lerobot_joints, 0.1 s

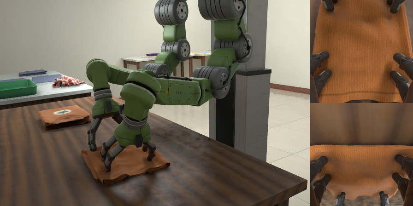R joints -30 -8 53 62 161 120 -13, 439 111 809, -4 39 -92, -99 -11 0, 115, tips 18 -65 146, 18 66 147, -18 65 147, -18 -65 147. L joints 28 -28 72 57 88 -145 44, 423 248 812, 6 -50 -86, -99 -11 0, 110, tips 18 63 146, 18 -63 146, -18 -63 146, -18 63 147. Torso joints 659. Base. Camera 592 994 1156, -32 -92 -24, -94 34 -5
{"right_j1.pos": -29.6, "right_j2.pos": -7.8, "right_j3.pos": 53.1, "right_j4.pos": 61.8, "right_j5.pos": 160.6, "right_j6.pos": 119.6, "right_j7.pos": -13.1, "right_grip.pos": 91, "right_thumb_x.pos": 18.4, "right_thumb_y.pos": -65.5, "right_thumb_z.pos": 146.3, "right_index_x.pos": 18.4, "right_index_y.pos": 65.5, "right_index_z.pos": 146.5, "right_middle_x.pos": -18.4, "right_middle_y.pos": 65.4, "right_middle_z.pos": 146.8, "right_ring_x.pos": -18.4, "right_ring_y.pos": -65.5, "right_ring_z.pos": 146.7, "left_j1.pos": 28.1, "left_j2.pos": -27.6, "left_j3.pos": 72.4, "left_j4.pos": 57.2, "left_j5.pos": 87.5, "left_j6.pos": -144.5, "left_j7.pos": 44.4, "left_grip.pos": 87, "left_thumb_x.pos": 18.4, "left_thumb_y.pos": 62.7, "left_thumb_z.pos": 146.4, "left_index_x.pos": 18.4, "left_index_y.pos": -63.3, "left_index_z.pos": 146.3, "left_middle_x.pos": -18.4, "left_middle_y.pos": -63.4, "left_middle_z.pos": 146.3, "left_ring_x.pos": -18.4, "left_ring_y.pos": 62.8, "left_ring_z.pos": 146.8, "t1.pos": 659.0, "forward.pos": 0.0, "left.pos": 0.0, "turn_left.pos": 0.0}

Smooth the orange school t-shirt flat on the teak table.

{"right_j1.pos": -29.6, "right_j2.pos": -7.7, "right_j3.pos": 52.8, "right_j4.pos": 61.7, "right_j5.pos": 160.9, "right_j6.pos": 119.3, "right_j7.pos": -13.0, "right_grip.pos": 91, "right_thumb_x.pos": 18.4, "right_thumb_y.pos": -65.5, "right_thumb_z.pos": 145.8, "right_index_x.pos": 18.4, "right_index_y.pos": 65.6, "right_index_z.pos": 146.5, "right_middle_x.pos": -18.4, "right_middle_y.pos": 65.8, "right_middle_z.pos": 146.7, "right_ring_x.pos": -18.4, "right_ring_y.pos": -65.7, "right_ring_z.pos": 146.6, "left_j1.pos": 28.1, "left_j2.pos": -27.6, "left_j3.pos": 72.3, "left_j4.pos": 57.1, "left_j5.pos": 87.5, "left_j6.pos": -144.5, "left_j7.pos": 44.4, "left_grip.pos": 87, "left_thumb_x.pos": 18.3, "left_thumb_y.pos": 62.8, "left_thumb_z.pos": 146.4, "left_index_x.pos": 18.4, "left_index_y.pos": -63.2, "left_index_z.pos": 146.4, "left_middle_x.pos": -18.4, "left_middle_y.pos": -63.3, "left_middle_z.pos": 146.3, "left_ring_x.pos": -18.4, "left_ring_y.pos": 62.7, "left_ring_z.pos": 146.9, "t1.pos": 658.8, "forward.pos": 0.0, "left.pos": 0.1, "turn_left.pos": 0.0}
